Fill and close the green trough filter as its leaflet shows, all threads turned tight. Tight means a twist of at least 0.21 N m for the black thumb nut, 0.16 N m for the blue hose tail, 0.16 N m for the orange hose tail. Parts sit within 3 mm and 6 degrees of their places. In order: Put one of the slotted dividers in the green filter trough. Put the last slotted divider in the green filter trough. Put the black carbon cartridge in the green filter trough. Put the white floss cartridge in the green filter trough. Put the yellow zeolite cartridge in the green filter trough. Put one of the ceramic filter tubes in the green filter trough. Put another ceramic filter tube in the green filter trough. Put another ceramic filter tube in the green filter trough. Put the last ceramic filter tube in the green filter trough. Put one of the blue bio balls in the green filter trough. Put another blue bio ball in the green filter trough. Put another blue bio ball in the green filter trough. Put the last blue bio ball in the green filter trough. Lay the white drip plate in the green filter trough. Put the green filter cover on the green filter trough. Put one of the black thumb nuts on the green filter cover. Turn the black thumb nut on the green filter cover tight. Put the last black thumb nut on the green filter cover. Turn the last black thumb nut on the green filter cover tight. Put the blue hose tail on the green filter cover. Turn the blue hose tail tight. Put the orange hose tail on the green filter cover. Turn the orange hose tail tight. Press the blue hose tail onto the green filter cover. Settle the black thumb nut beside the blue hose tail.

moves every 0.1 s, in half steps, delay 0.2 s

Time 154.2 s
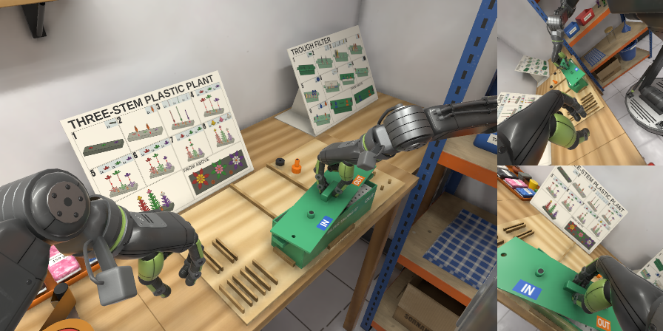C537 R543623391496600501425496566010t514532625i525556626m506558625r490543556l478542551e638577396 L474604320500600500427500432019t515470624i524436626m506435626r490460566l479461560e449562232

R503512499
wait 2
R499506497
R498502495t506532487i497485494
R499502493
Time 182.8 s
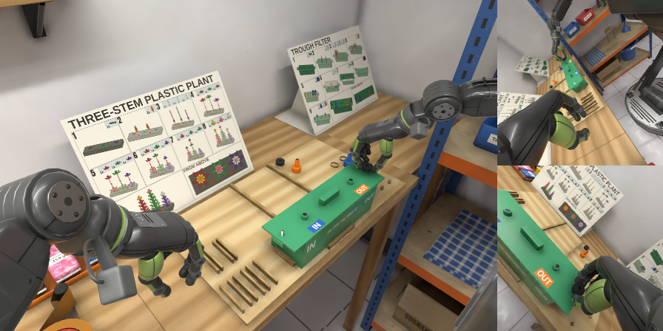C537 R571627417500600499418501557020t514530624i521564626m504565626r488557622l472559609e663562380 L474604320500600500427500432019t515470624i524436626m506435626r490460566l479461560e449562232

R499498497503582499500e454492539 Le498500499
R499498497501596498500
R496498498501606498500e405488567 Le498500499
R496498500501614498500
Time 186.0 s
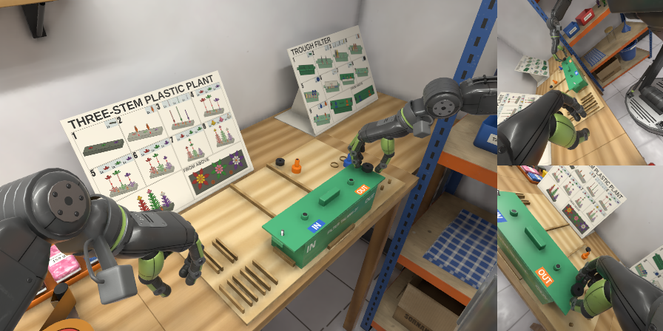C537 R572626416501600499409501542034t515523624i521571626m504571625r488572622l472574609e663562381 L474604321500600500427500432019t515470624i524436626m506435626r490460566l479461560e449562232

R500496500499426502500
R501496498499418502500
R501498498500406500500
R501498498500396500500
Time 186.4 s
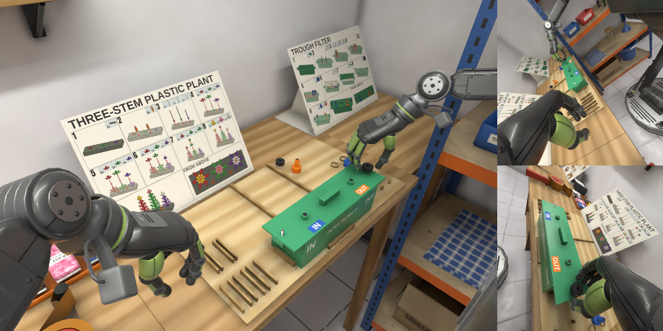C537 R572625417501600499401501489034t515523624i521571626m504571625r488572622l472574609e659560384 L474604321500600500427500432019t515470624i524436626m506435626r490460566l479461560e449561232

R500498500500388500500e407486554
R501498498500384500500
R501496498500382500500
R501498498499382497500e397492535
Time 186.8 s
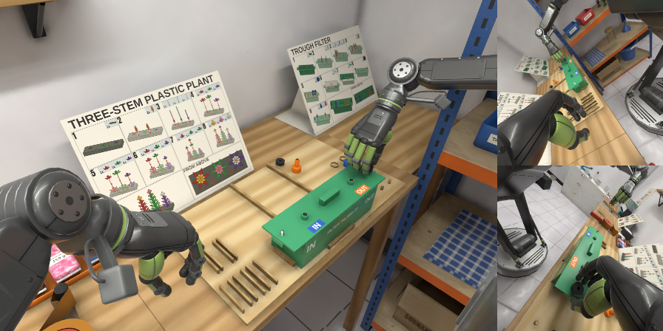C537 R572626418500600500437500422034t515523624i521571626m504571625r488572622l472574609e645558394 L474604321500600500427500432019t515470624i524436626m506435626r490460566l479461560e449562232

R498498499501380498500
R500498500501382498500e413486519
R501502498502382496500
R500502500502382496500e444488506
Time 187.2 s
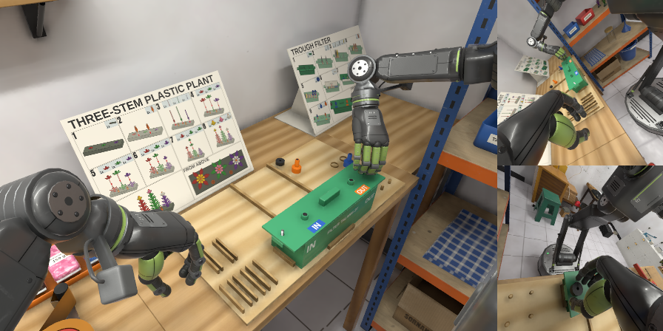C537 R572625418499600499519499402034t515523624i521571626m504571625r488572622l472574609e624557402 L474604321500600500427500432019t515470624i524436626m506435626r490460566l479461560e449562232

R500504500501382498500
R500502500501396498500
R501500498501440498500
R501498498503480499500
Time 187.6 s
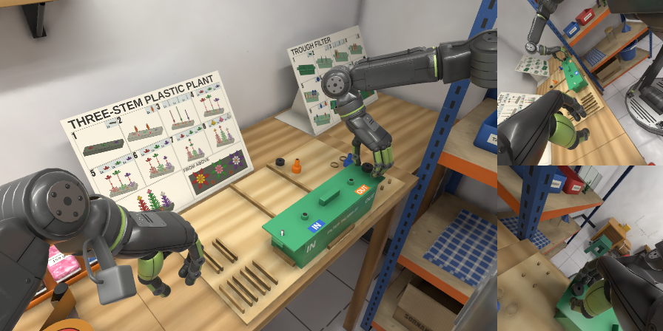C537 R572627418501600499587499450034t515523624i521571626m504571625r488572622l472574609e613554403 L474604320500600500427500432019t515470624i524436626m506435626r490460566l479461560e449562231

hold
hold
hold
hold
R503498499
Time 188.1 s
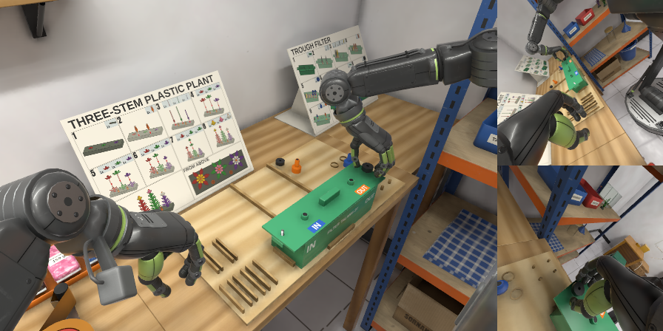C537 R572627418501600500594499466034t515523624i521571626m504571625r488572622l472574609e613554403 L474604320500600500427500432019t515470624i524436626m506435626r490460566l479461560e449562231

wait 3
R502500496t500508500i500491500m500492500r500494500l500491500
R502500496500502500500t500502500i500498500m501500500l500494500
Rt501508499i500495499m500498500r500494500l500494500
R503496499500502500500t500499500i500494500m500495500r500494500l501495500
Ri500495500m500495500
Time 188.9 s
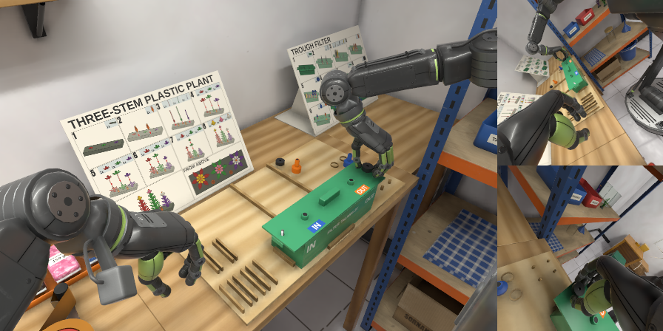C537 R572627418501600500594499465026t515526624i521567626m504568625r488567622l472567609e613554403 L474604320500600500427500432019t515470624i524436626m506435626r490460566l479461560e449562231

R501498498500510500500i500501500m500495500
R501498498500550500500t500503499i500497499m500500499r500496500l500496500
R501498498499592502500t501510498i500494498m500498499
R504500497501612503500t501515497i499490498m500497499
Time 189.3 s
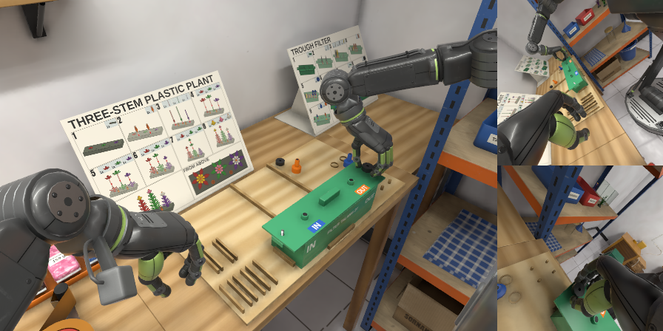C537 R572627418502600500591499458024t515525624i521565626m504564625r488562622l473563609e613554403 L474604320500600500427500432019t515470624i524436626m506435626r490460566l479461560e449562231

R504500497502616501500t502516495i499490497m500495498
R504498497500616500500t502515496i499490497e553506490
R502498496502616501500t502515496i499489497m501494498r500499500l500499500
R502498496502618501500
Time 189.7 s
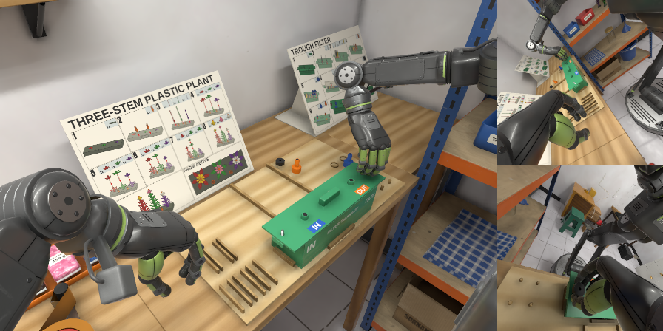C537 R572627418502600500531499405019t515530624i521563625m504564625r488559622l473560609e619558403 L474604321500600500427500432019t515470624i524436626m506435626r490460566l479461560e449562232

R502498496501616503500
R501500498501616503500e597500459 Le497500501
R501500498502616501500
R501498498502610501500
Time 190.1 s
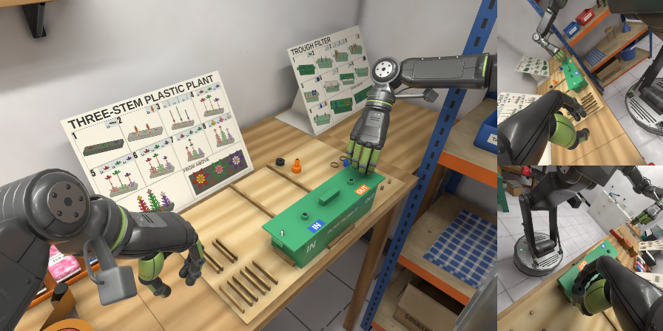C537 R572627417501600499447500415019t515530624i521563626m504565625r488558622l473559609e636560398 L474604320500600500427500432019t515470624i524436626m506435626r490460566l479461560e449562231

R501500498502604501500
R501500498502594501500
R501498498504582502500
R503500499503576499500
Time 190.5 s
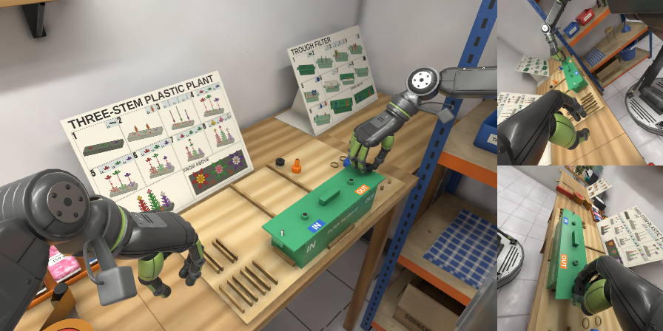C537 R572627417501600498402501479019t515530624i521563626m504565625r488558622l473559609e655560388 L474604320500600500427500432019t515470624i524436626m506435626r490460566l479461560e449562232

R503500499503572499500
R503500499503570499500
R503500499503568499500
R503500499503570499500
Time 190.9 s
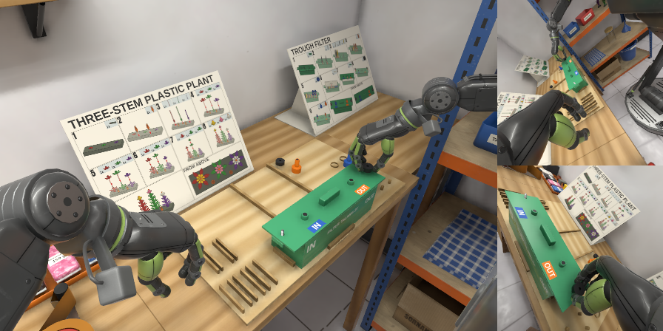C537 R572627416500600499406501534019t515530624i521563626m504565625r488558622l473559609e662562381 L474604320500600500427500432019t515470624i524436626m506435626r490460566l479461560e449562232

R503500499503574499500
R502498501503578499500
R502498501501584498500e455492542
R502500501501596498500e430486558 Le499506502
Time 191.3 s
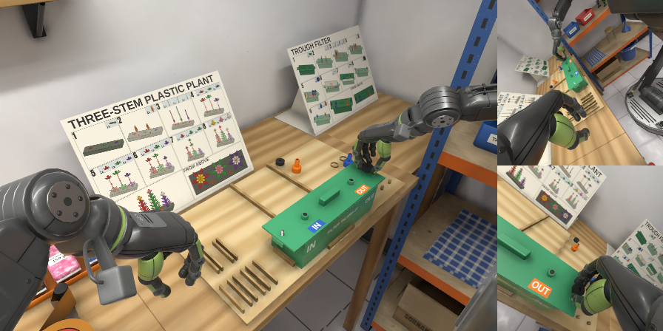C537 R571627417500600499437501577019t515530624i521563626m504565625r488558622l473559609e662562382 L474604320500600500427500432019t515470624i524436626m506435626r490460566l479461560e449562232

R502500501501606498500
R502498501503614499500e392488562
R502500501501616498500
R502498501500618500500e391496541
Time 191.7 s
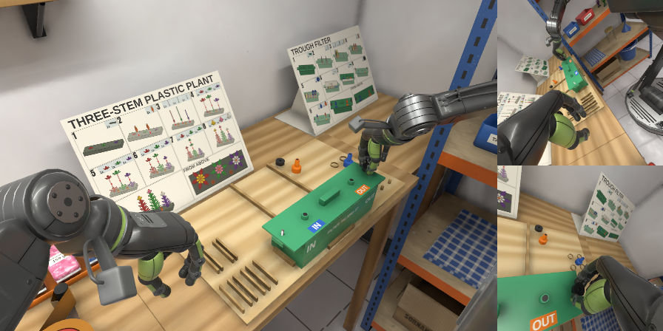C537 R571627417500600499504501600019t516529624i521563626m505564625r488558622l473559609e648560392 L474604320500600500427500432019t515470624i524436626m506435626r490460566l479461560e449562232

R503498499500618500500
R503500499500618500500e419504520
R504500497498606499500e432486513 Le500498500
R502498496500562500500
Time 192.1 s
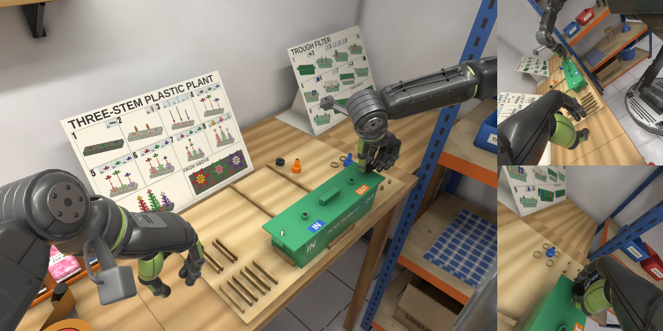C537 R572627418500600500579499561019t515529624i521562626m504564625r488558622l473559609e627559401 L474604320500600500427500432019t515470624i524436626m506435626r490460566l479461560e449563232

R500498496500522500500
hold
hold
R501498498500498500500t501511497i500492498m500496499e496490500
